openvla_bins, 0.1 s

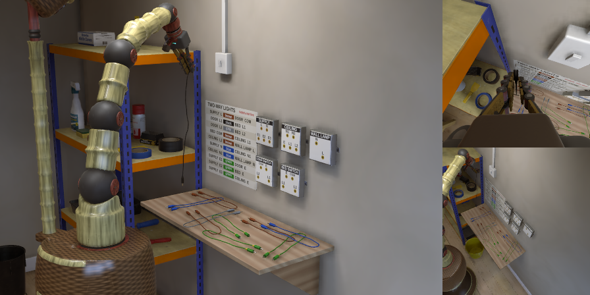R -135 -340 2528, 30 69 66, 85 12 -51, 10. Base. Camera 854, 0 -97 -24

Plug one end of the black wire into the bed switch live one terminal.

128 128 128 128 128 128 0 128 128 128
